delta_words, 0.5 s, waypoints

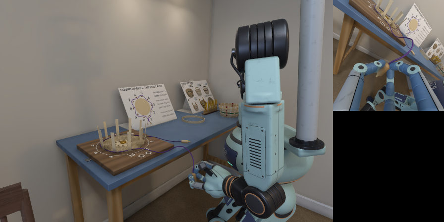R 101 372 589, -52 28 81, 80 -18 57, 7, tips 0 -16 147, 7 7 143, -4 8 142. Base. Camera 1198, 0 23 97, 100 0 0

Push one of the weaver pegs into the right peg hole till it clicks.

R left 44 up 44 away 72 tipaway 13 cw 30 tipleft 5 open 10t500528483i476483479m520482482 B500500500
